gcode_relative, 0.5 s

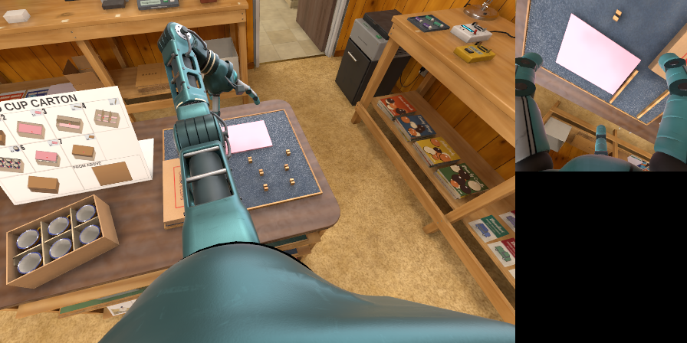R 669 -55 165, 1 -14 -99, -1 99 -14, 148, tips 0 -91 149, 78 45 149, -78 45 149. Base. Camera 99 -16 658, 54 -13 -83, -23 -97 0

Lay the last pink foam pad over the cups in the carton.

G91 G1 X-0.1 Y0.0 Z-28.3
